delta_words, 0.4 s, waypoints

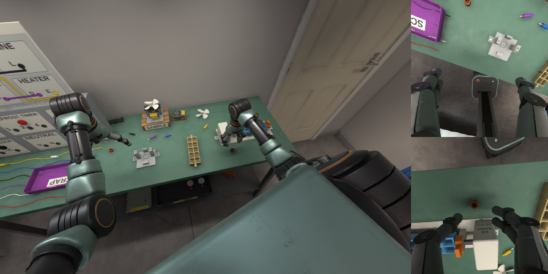R 140 677 495, 0 100 0, -98 0 -21, 53, tips 0 -40 146, 12 30 147, -12 30 147. L -388 543 351, 0 100 0, 86 0 51, 126, tips 0 75 145, 12 -74 147, -12 -74 147. Base. Camera 1622, 0 79 61, 100 0 0

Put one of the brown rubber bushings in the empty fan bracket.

R right 12 down 20 cw 4 close 23t500514499i500493499m500493499 L right 0 tipaway 0
